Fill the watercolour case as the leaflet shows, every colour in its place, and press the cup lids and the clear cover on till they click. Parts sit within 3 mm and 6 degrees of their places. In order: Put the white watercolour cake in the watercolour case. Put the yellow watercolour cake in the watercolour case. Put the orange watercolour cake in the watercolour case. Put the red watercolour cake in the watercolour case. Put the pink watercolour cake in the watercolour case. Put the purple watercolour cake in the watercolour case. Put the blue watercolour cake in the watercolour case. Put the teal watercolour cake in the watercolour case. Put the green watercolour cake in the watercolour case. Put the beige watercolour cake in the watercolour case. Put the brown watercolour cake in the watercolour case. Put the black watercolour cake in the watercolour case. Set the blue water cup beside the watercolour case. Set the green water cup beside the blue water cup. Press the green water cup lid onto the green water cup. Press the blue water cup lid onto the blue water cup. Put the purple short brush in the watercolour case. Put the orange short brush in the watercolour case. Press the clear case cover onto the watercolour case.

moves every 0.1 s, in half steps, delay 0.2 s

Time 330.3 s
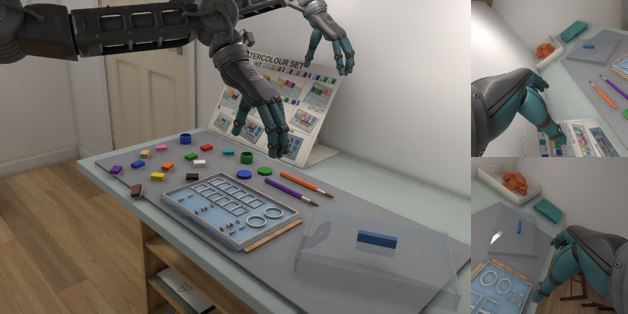C524 R512569426500600500568500426096t515488623i521606624m504606625r487607622e406522421 L561556527500600499432501574096t515512623i521394624m504394625r487393622e467530583

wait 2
Li501500500r500511501
Li502500500m501500500r500542494
Li502500500m502500500r502563467
Lr503550448
Lr502522457
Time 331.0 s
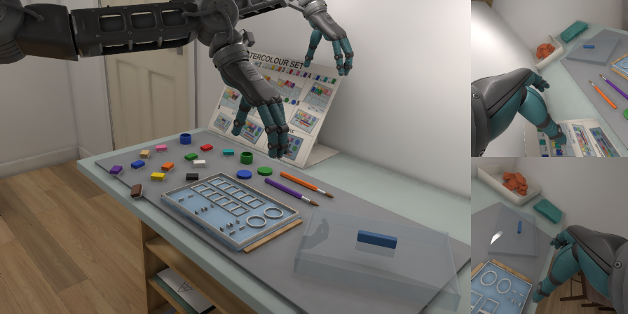C524 R512569426500600500568500426096t515488623i521606624m504606625r487607622e406522421 L561556527501600499432501574096t515512623i523395624m505394625r488438613e467530583

Lr501502478
Lr500500492
Lt500499500i500501500m500501500r500500496
R486502498 L490506492t500488501i500515501m500512500
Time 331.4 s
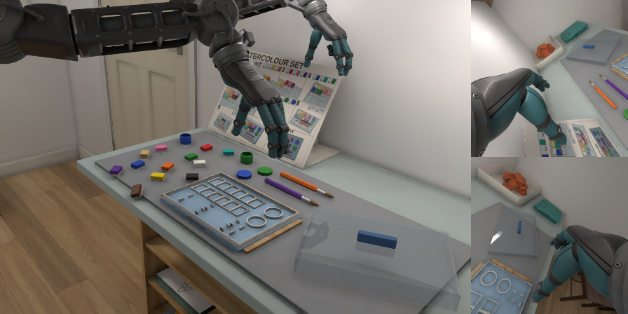C524 R512569426500600500568500426096t515488623i521606624m504606625r487607622e406522421 L561556527501600499432501574096t515512623i523395624m506394625r490460567e467530583

R466504493 L474514481
R438508487500498500500 L451524465500502500500t500486501i501513500m500512500
R418510482 L435532452500504500500t500488500i501511500m500512500
R401512478500496500500 L423540442500504500500t500487500i500512500m500512500
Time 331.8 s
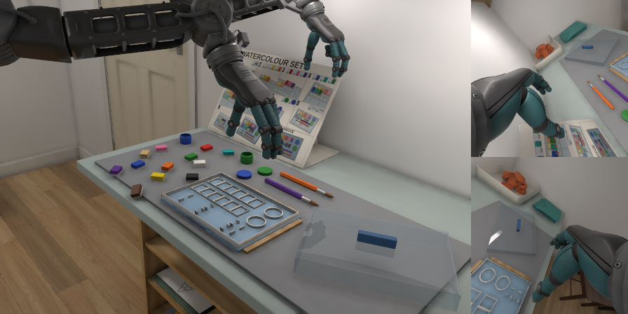C524 R506570425500600500568500427096t515488623i521606624m504606625r487607622e400524418 L557559524501600500433501574077t515500624i523410625m506406625r490460566e463531582

R389514475e393508459 L416546436500504500500t500488500i500512500m500512500
R381514475500496502500e385500459 L410548432500506500500t500489500i500506500m500512500e448494507
R381514475500496502500e383492463 L408546432500506500500t500491500i500505500m500505500e467480527
R385514475502496500500e381484469 L410546436500506500500t500498500i500504500m501505500e473482525
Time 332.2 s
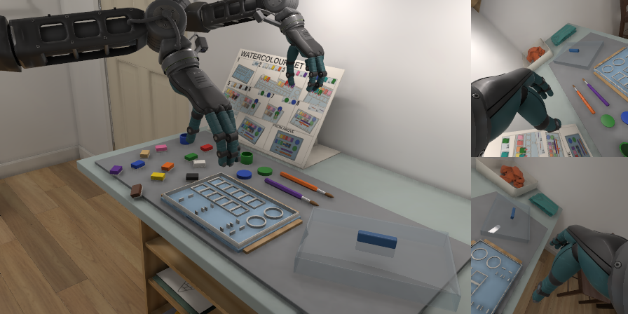C524 R482573419500600499570499429096t515488623i521606624m504606625r487607622e380526411 L538568510501600500435501576044t515483624i524424625m506423625r490460566e452532580

R383516475502496500500e381474471 L410546434500506502500t500498500e476488513
R381514471500494502500e381464475 L408548430500508502500t501491498i499505499m500507498r500500499e476494501
R383514473500494502500e383452477 L410546430500508500500t500499500i500501500m500501500r500499500e484496500
R383514475e386442481 L410548432500506500500t501490498i500505499m500505499r500500499e486500496
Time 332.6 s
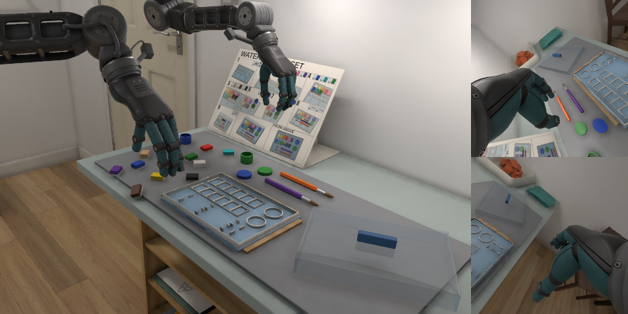C524 R461575415500600500572499431096t515488623i521606624m504606625r487607622e355521405 L522577498500600500438500579036t515478624i524428625m507428625r490460566e447529584

R381514473500496500500 L408548432500506500500t499503501i500498501m500498501r500500501e492504494
R383514473500494500500 L412546436e500506492
R383514473 L419542440498504500500e504508488
R383514475502496500500 L433534450498504500500i500499500e510508488
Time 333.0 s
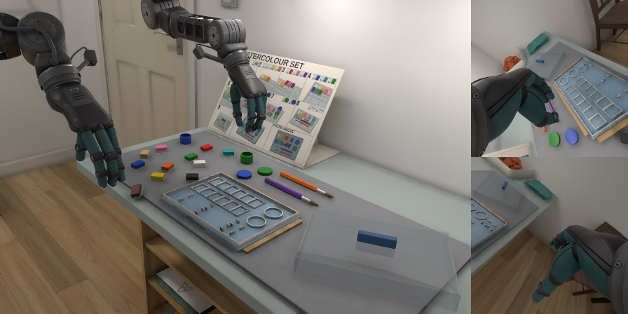C524 R435578409500600499575499434096t515488623i521606624m504606625r487607622e333508401 L502587483500600500442500581035t515477624i523428626m506428625r490460566e445529582

R381514475502496500500 L447526459t500501500e502508484
R387514475 L467518475500502500500
R395512477500496502500 L484508488
R412512482
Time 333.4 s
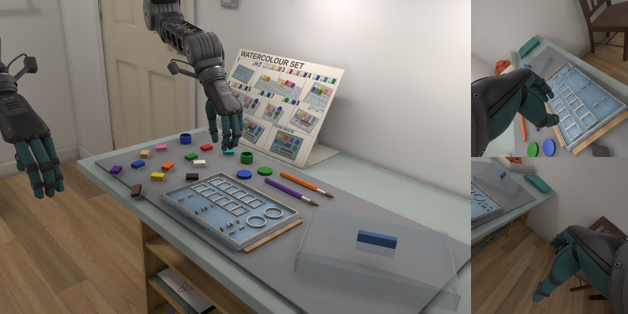C524 R414580404501600500576499435096t515488623i521606624m504606625r487607622e317488401 L493592476500600500443500582036t515479625i523428626m506427625r490460567e445531580

R430508484
R456506491
R480502496
hold
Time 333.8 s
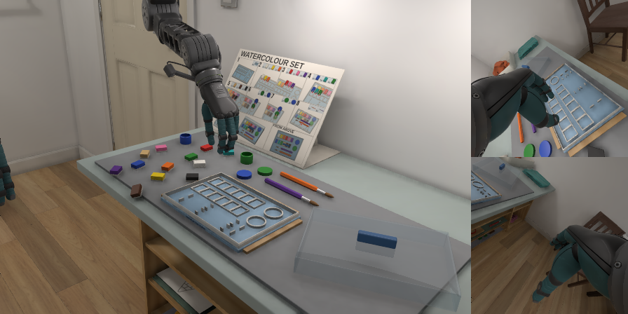C524 R399582401500600500577500436096t515488623i521606624m504606625r487607622e312476400 L492592476500600500443500582036t515479624i523428626m506427625r490460567e445531579

hold
hold
hold
B501500503
B502500508
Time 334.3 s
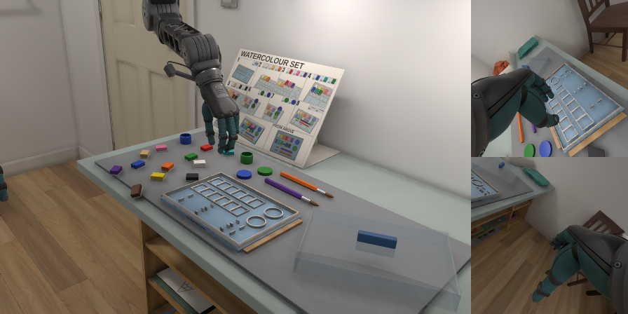C524 R399582401500600500577500436096t515488623i521606624m504606625r487607622e312476400 L492592476500600500443500582036t515479624i523428626m506427625r490460567e445531579

B503500514
B505500520
B507500526
B509500532
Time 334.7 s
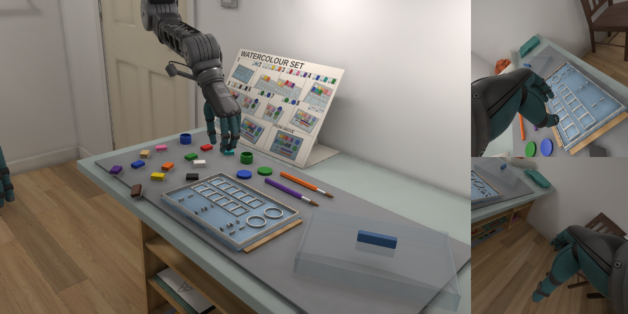C524 R403582400500600500579500439096t515488623i521606624m504606625r487607622e316476396 L494592478500600500440500580036t515479624i523428626m506427625r490460567e443531580

B510499537
B512499542
B514498548
B517498553
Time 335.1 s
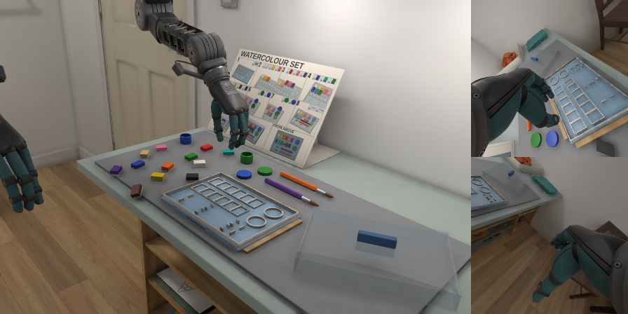C524 R416582397500600500585500447096t515488623i521606624m504606625r487607622e330476385 L499592484500600500433500574036t515479624i523428626m506427625r490460567e438531580

B519497558
B521495562
B523493566
B525492570
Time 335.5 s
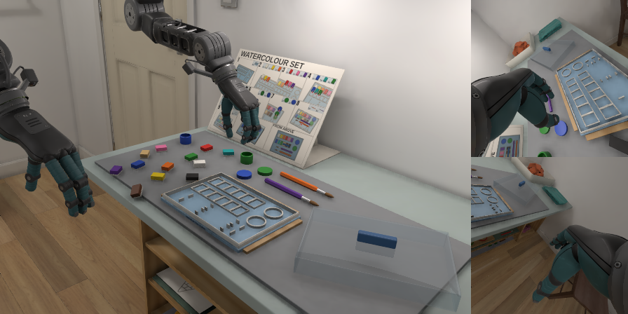C524 R438582394500600500592500461096t515488623i521606624m504606625r487607622e355476368 L506592493500600500422500562036t515479624i523428626m506427625r490460567e431531578

B527491574
B529488578
B531485581
B532482583
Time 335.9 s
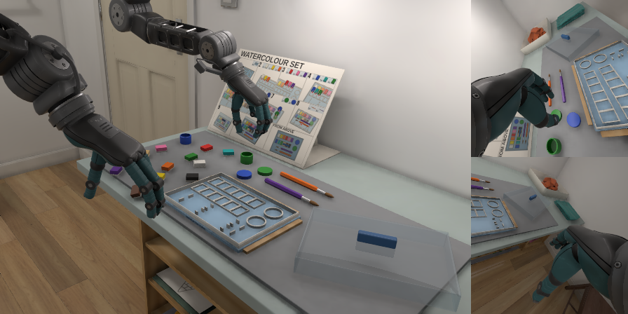C524 R466582393500600500598500481096t515488623i521606624m504606625r487607622e390476350 L513592503500600500411500545036t515479624i523428626m506427625r490460567e422531571

B533479586
R500500500 B533476588
B533474590
B532471592
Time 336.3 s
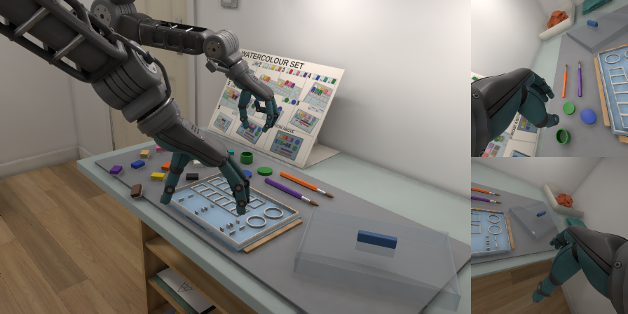C524 R498582394500600500600500504096t515488623i521606624m504606625r487607622e434476335 L517592512500600500403500523036t515479624i523428626m506427625r490460567e413531557

B531468593
B529465593
B527463593
B525461594
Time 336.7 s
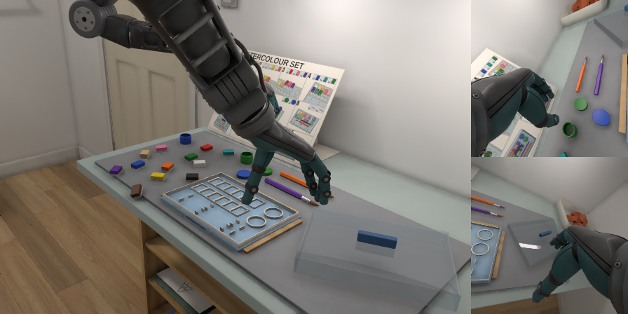C524 R533582401500600499594500533096t515488623i521606624m504606625r487607622e483476327 L518592520500600500400500494036t515479624i523428626m506427625r490460567e405531536

B523460594
B519459592
B516459591
B513460589
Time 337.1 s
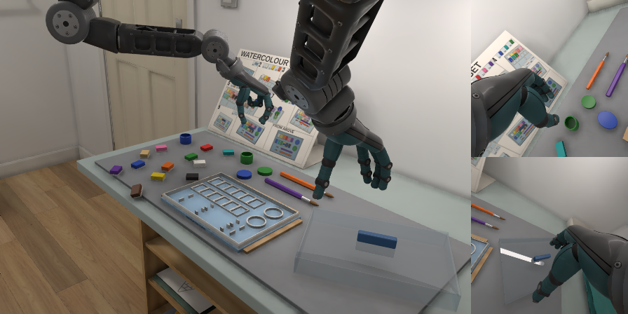C524 R558582412500600500583500556096t515488623i521606624m504606625r487607622e529476328 L513592523501600500405501469036t515479624i523428626m506427625r490460567e400531510

B510461588
B506462586
B504464583
B502466580
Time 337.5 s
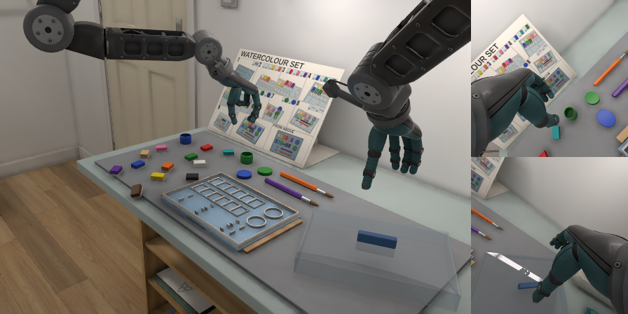C524 R575582425500600499567500575096t515488623i521606624m504606625r487607622e568476337 L504592522500600500416500446036t515479624i523428626m506427625r490460567e399531482

B500468576
B499471573
B498473569
B496476565
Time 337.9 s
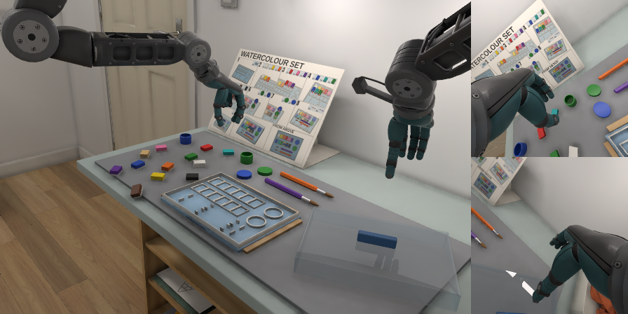C524 R584582438500600499549500587096t515488623i521606624m504606625r487607622e597476351 L494592518500600500429500430036t515479624i523428626m506427625r490460567e400531456

B495479561
B495482556
B495484551
B496486546
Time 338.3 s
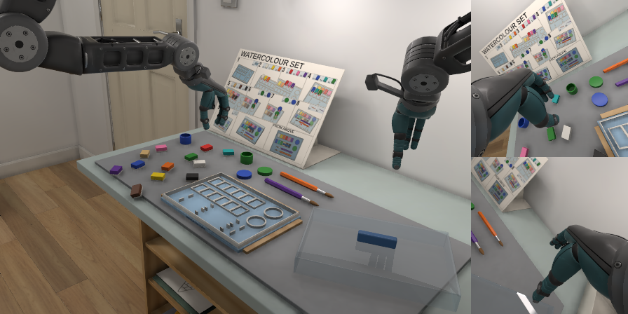C524 R586582448500600500536500593096t515488623i521606624m504606625r487607622e614476366 L486592513500600500440500420036t515479624i523428626m506427625r490460567e402531436

B496488541
B496491536
B496493530
B497494524
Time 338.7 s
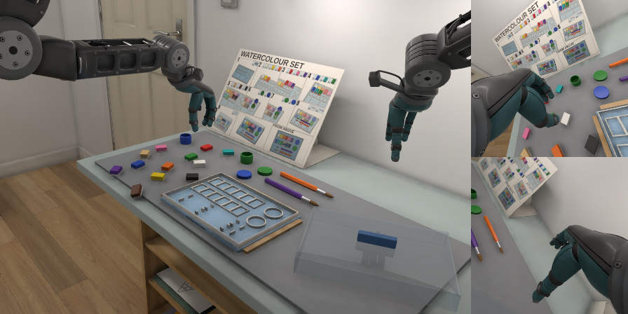C524 R586582457500600500524500597096t515488623i521606624m504606625r487607622e624476378 L478592509500600500451500413036t515479624i523428626m506427625r490460567e405531422

B498495518
B499497513
hold
hold
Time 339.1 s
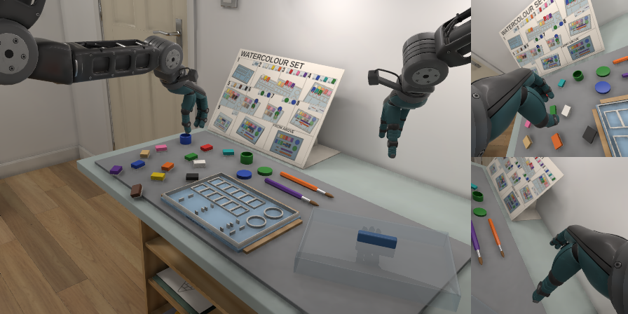C524 R585582460500600500519500598096t515488623i521606624m504606625r487607622e627476384 L475592507500600500455500411036t515479624i523428626m506427625r490460567e407531416

hold
hold
hold
L500500502500502500500
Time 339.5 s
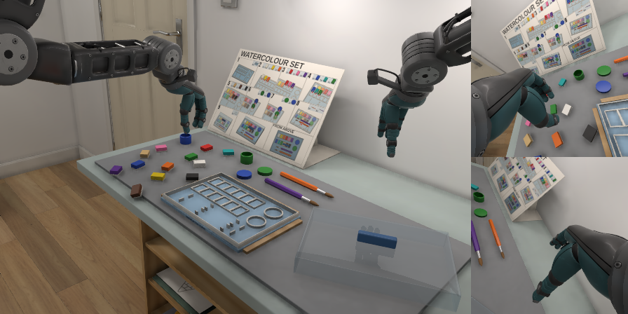C524 R585582461500600500519500598096t515488623i521606624m504606625r487607622e627475385 L475592507500600500455500411036t515479624i523428626m506427625r490460567e406531416

L506500510500508500500
L514502520500518500500
L517512526500532500500
L517526526500544500500
L512540520500554500500
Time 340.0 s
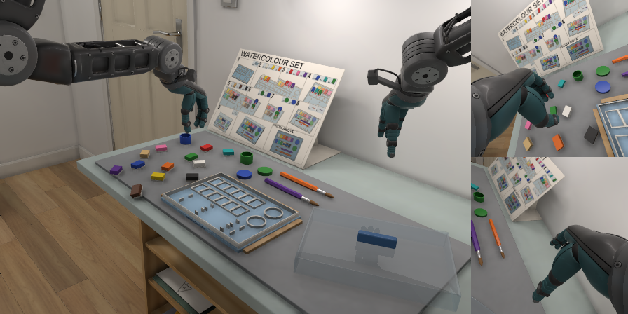C524 R585582461500600500519500598096t515488623i521606624m504606625r487607622e627475385 L476593510500600500448500415036t515479624i523428626m506427625r490460567e403532424

L508548514498562498500
L504552508498566498500
L500554504498564500500
L498552500498558500500
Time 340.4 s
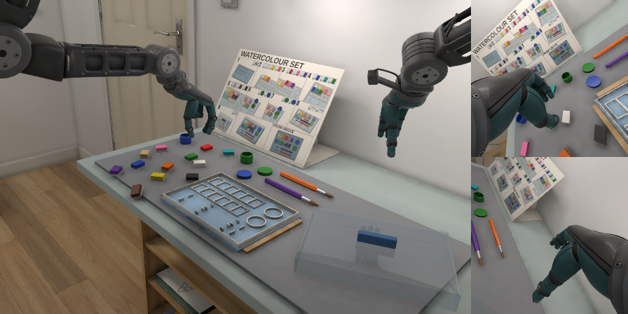C524 R585582461500600500519500598096t515488623i521606624m504606625r487607622e627475385 L479601513500600500419500441036t515479624i523428626m506427625r490460567e391530447

L498550500498550498500
L498544500498538498500
L500538500500524500500
L502522498500512500500
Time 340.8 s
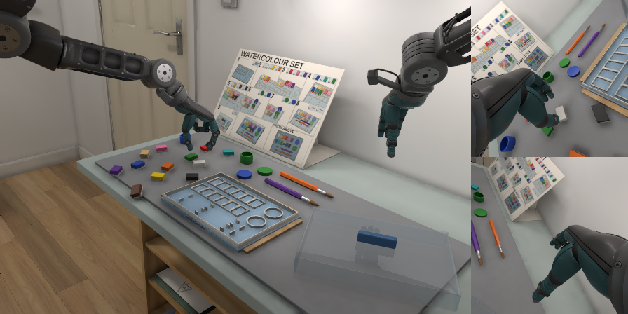C524 R585582461500600500519500598096t515488623i521606624m504606625r487607622e627476385 L479611514500600500403500475036t515479624i523428626m506427625r490460567e388526464

hold
hold
hold
hold
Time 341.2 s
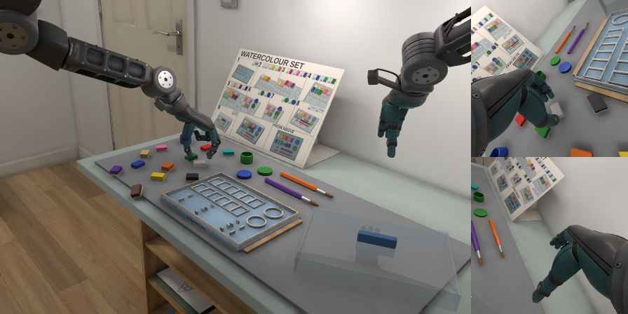C524 R585582461500600500519500598096t515488623i521606624m504606625r487607622e627476385 L479615514500600500402499483036t515479624i523428626m506427625r490460567e389526466

L500512500
L498524500
L498526498
L498520498
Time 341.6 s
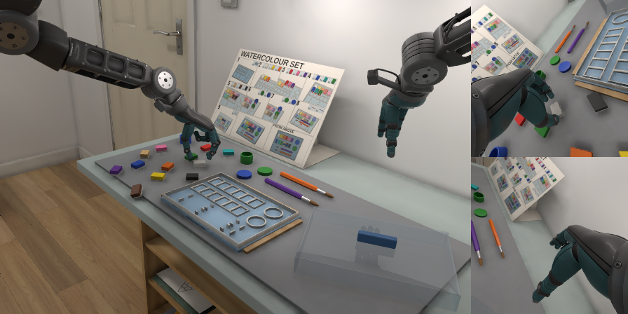C524 R585582461500600500519500598096t515488623i521606624m504606625r487607622e627476385 L478617514500600499402500482036t515479624i523428626m506427625r490460567e390527466

L500512500
L502508500
hold
hold
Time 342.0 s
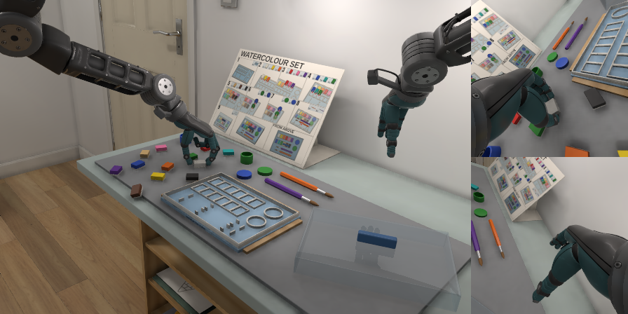C524 R585582461500600500519500598096t515488623i521606624m504606625r487607622e627475385 L478620514500600500402500482036t515479624i523428626m506427625r490460567e391528466

hold
Lt500494500i500506500m500505500
hold
Li500506500m500505500
Lt500499500i500502500m500501500
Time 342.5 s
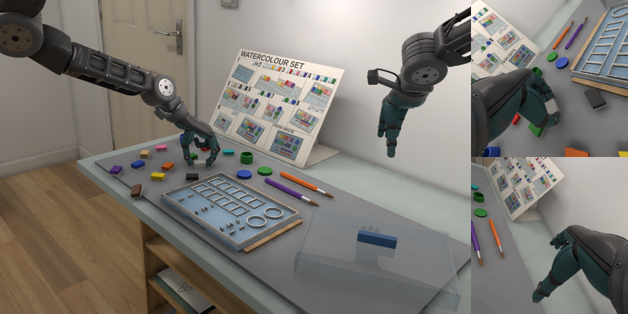C524 R585582461500600500519500598096t515488623i521606624m504606625r487607622e627475385 L478620513500600500402500482031t515476625i523430626m506430625r490460567e392528466

Lt501493499i500504499m500503499r500500499
Lt501487497i499506498m500505498r500500497
L498498500t502484496i499508498m500506498
L500482498r500500497
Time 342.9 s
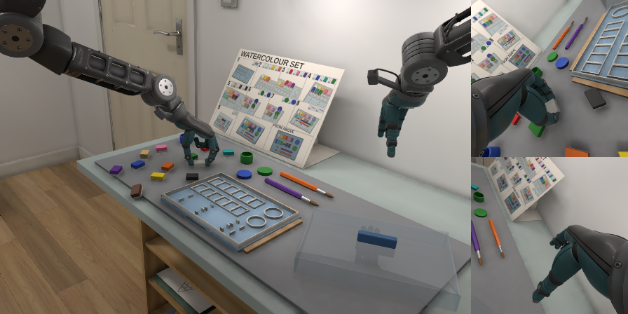C524 R585582461500600500519500598096t515488623i521606624m504606625r487607622e627475385 L478620513500600500402500482028t515475625i524432626m506432625r490460565e391528466

L504464494500496500500t501484496i499509498m499508498r500500497
L513456476500486500500t501485496r500500497e487502460
L521460454500474500500r500500497
L532476433500460500500
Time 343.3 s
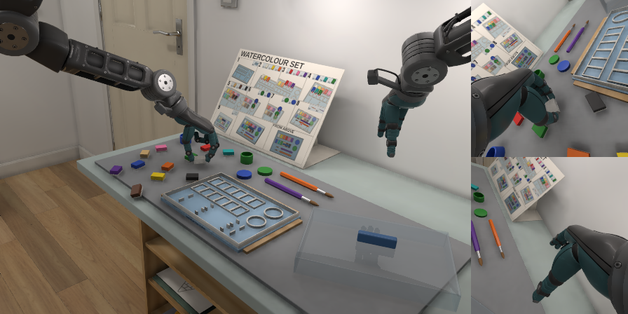C524 R585582461500600500519500598096t515488623i521606624m504606625r487607622e627475385 L480613511500600499403499477027t515474625i524432626m506432626r490460561e389527463

L536488427500452500500r500499497
L536496427500450500500
L532500431502454500500
L527502439502462502500r500499498
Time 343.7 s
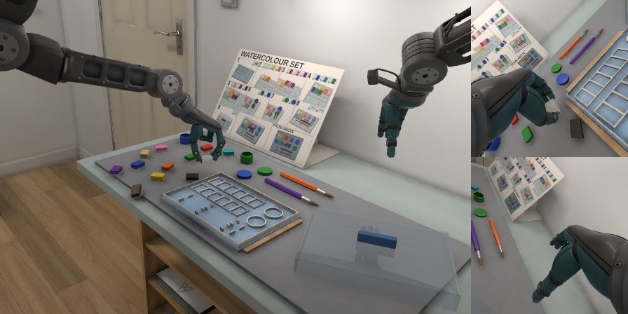C524 R585582461500600500519500598096t515488623i521606624m504606625r487607622e627475385 L486611498500600499413500451027t515474624i524432626m506432626r490459558e395532439

L525506447500470502500
L519512462500482502500
L513518474e523498471
L506514486502498500500e504500494
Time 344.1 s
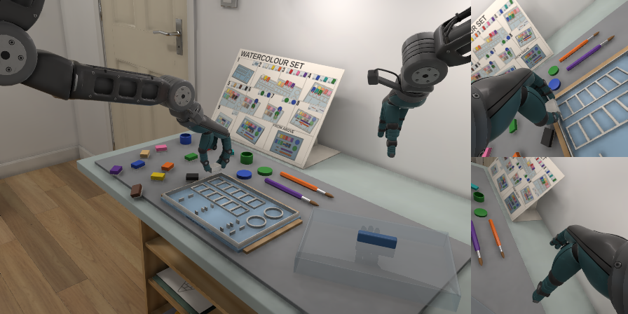C524 R585582461500600500519500598096t515488623i521606624m504606625r487607622e627475385 L491612487500600499426499433027t515474624i524432626m506432626r490458556e407532418

Le500500502
hold
hold
hold
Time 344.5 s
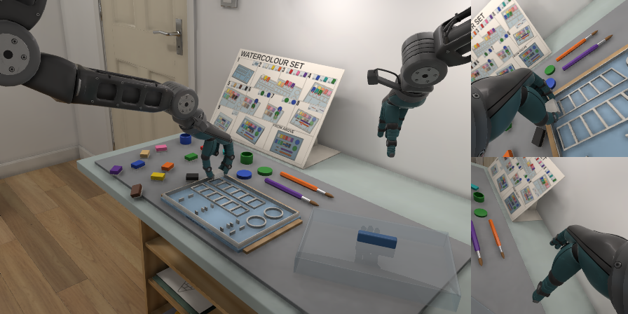C524 R585582461500600500519500598096t515488623i521606624m504606625r487607622e627475385 L491614486500600500426500433027t515474624i524432626m506432626r490458556e408532418

L500510500
L500518500500498500500
L500520500
L500514500
L498510500
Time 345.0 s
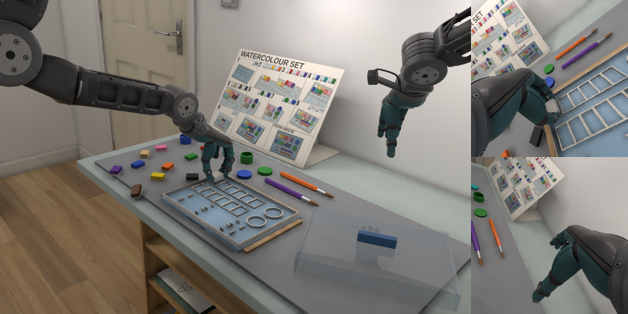C524 R585582461500600500519500598096t515488623i521606624m504606625r487607622e627475385 L491617486500600500427500432027t515474624i524432626m506432626r490458556e409533418

L500506502e496502510
L500504500e494502510
hold
hold
